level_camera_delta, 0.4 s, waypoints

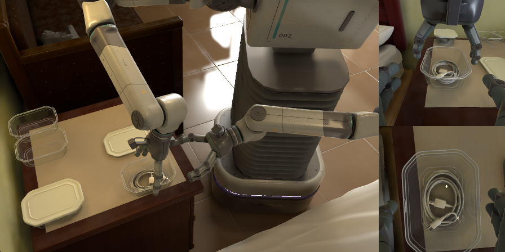R -117 818 581, -29 95 -11, -36 0 93, 126, tips 0 -73 145, 12 72 147, -12 72 147. L -11 800 612, -91 22 -36, -37 0 93, 118, tips 0 68 146, 12 -67 146, -12 -67 146. Camera 1424, 0 73 68, 100 -1 0

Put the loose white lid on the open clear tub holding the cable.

R478461545502498495500t500500500i500499500m500500500 L500500500t500500500i500500500m500500500
